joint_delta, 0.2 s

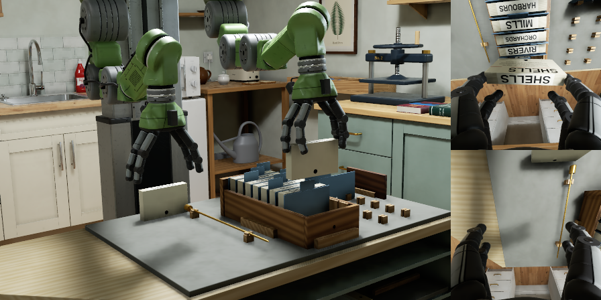R joints 10 -11 89 35 120 148 20, 515 -270 167, 0 0 -100, 0 100 0, 126, tips 18 -74 147, 18 74 146, -18 74 146, -18 -74 146. L joints -18 55 23 30 132 128 56, 694 4 217, 12 0 -99, 11 99 1, 121, tips 18 68 146, 18 -69 146, -18 -50 150, -18 50 150. Torso joints 709. Base. Camera 1612 -866 446, -81 56 -19, 57 82 -3

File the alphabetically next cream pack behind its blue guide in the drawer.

R500499501499500501499500t500501500i500500500m500500500r500500500 L496553416496536428608485t500488502i500519503m500500500r500500500 B500500500
